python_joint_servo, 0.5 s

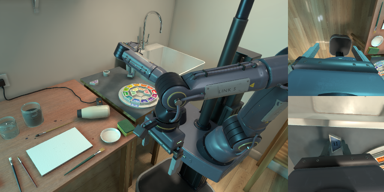R joints 72 58 -76 67 70 77 26, -76 -730 31, 0 -1 -100, -29 96 -1, 34. L joints -26 18 -3 92 -18 78 27, 427 126 279, 0 0 -100, 0 -100 0, 110. Torso joints 457. Base. Camera 715 363 720, -55 -63 -55, -79 60 10
right.servo_j([1.263, 1.008, -1.329, 1.170, 1.228, 1.344, 0.453])
right.gripper.move(0.034)
left.servo_j([-0.450, 0.318, -0.060, 1.607, -0.310, 1.365, 0.477])
left.gripper.move(0.110)
torso.move(0.457)
base.move(0.000, 0.000, 0.000)

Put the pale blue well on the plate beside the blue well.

right.servo_j([0.835, 0.747, -1.455, 1.740, 1.052, 1.158, -0.502])
right.gripper.move(0.029)
left.servo_j([-0.451, 0.318, -0.059, 1.605, -0.310, 1.368, 0.478])
